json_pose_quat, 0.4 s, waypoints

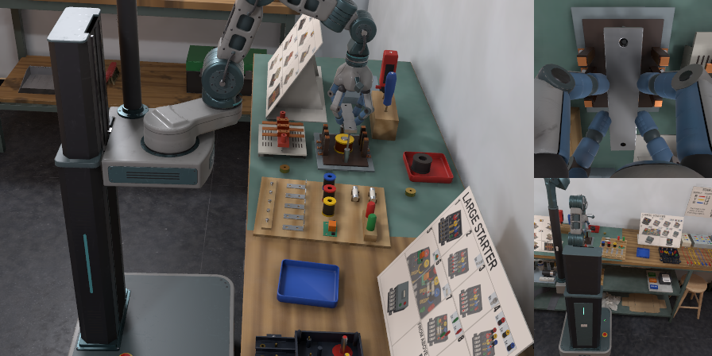R 552 90 126, -1 0 -100, -68 73 1, 47, tips 0 -32 156, 33 0 157, 0 33 157, -33 0 156. Base. Camera 216 -1570 1017, 6 83 -55, 100 -3 6
{"arm": {"position": [0.552, 0.090, 0.126], "rotation": [0.004, 0.367, -0.930, -0.002], "gripper": 0.047, "thumb": [0.000, -0.032, 0.156], "index": [0.033, 0.000, 0.157], "middle": [0.000, 0.033, 0.157], "ring": [-0.033, 0.000, 0.156]}, "base": [0.000, 0.000, 0.000]}

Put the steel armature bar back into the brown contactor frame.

{"arm": {"position": [0.551, 0.090, 0.112], "gripper": 0.032, "thumb": [0.000, -0.014, 0.149], "index": [0.005, 0.000, 0.143], "middle": [0.000, 0.004, 0.143], "ring": [-0.006, 0.000, 0.144]}}
